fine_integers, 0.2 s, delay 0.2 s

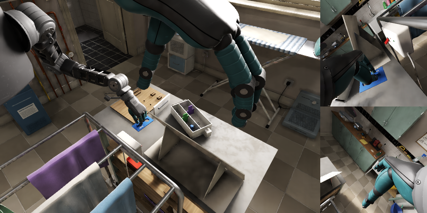R 657 -43 663, 0 0 -100, 100 0 0, 96, tips 15 -12 123, 21 106 124, 4 106 125, -13 107 122. L 342 333 96, 8 -2 -100, -95 29 -8, 0, tips 15 -38 123, 16 -55 125, 6 -44 65, -10 -42 57. Base. Camera 697 -222 806, -29 67 -68, 93 37 -3
65749,-4349,66322,-22202,-22219,-4,9600,1494,-1194,12309,2112,10565,12424,395,10618,12530,-1255,10668,12163,34205,33340,9575,-18330,24857,-985,0,1502,-3844,12343,1625,-5496,12474,650,-4364,6543,-1035,-4192,5723,0,0,0

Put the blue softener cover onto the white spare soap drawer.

65764,-4350,66314,-22203,-22218,-2,9600,1493,-1193,12310,2112,10562,12425,393,10616,12531,-1256,10666,12164,37631,40634,13585,-21439,22132,-899,0,1862,-6319,11212,2135,-3070,11261,654,-4469,6226,-1036,-4353,5563,5,-2,-1
